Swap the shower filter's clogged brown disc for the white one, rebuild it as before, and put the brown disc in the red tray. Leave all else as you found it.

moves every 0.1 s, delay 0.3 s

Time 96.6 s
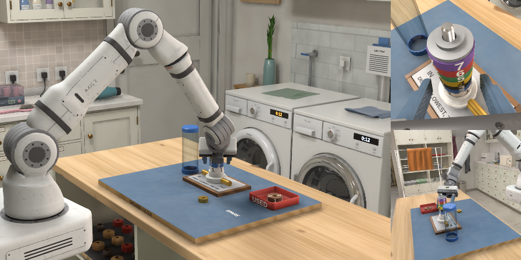C514 R521637713499565576600500501062e468527641

R484511474478458492500
R485512473478455488500
R487512474480455485500
R489511475483455482500
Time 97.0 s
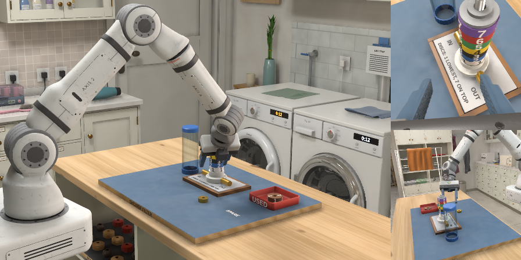C514 R517637703480577560594499533062e469527639

R490510476486456480500
R492509479489458479500
R494508482493462480500
R496506487496471484500
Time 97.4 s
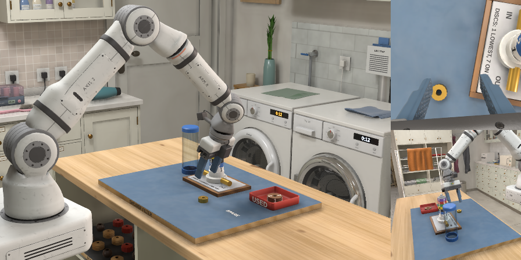C514 R512642692473594520557499582062e466527645

R497503491498480489500
R498501496499490494500
R499500499500496498500
hold
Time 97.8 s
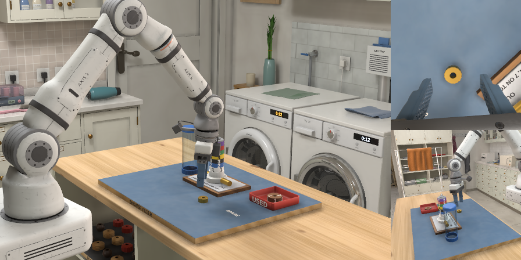C514 R510645684495600501508500600062e458522646

hold
R502507500500501500484
R503516500
R505524500
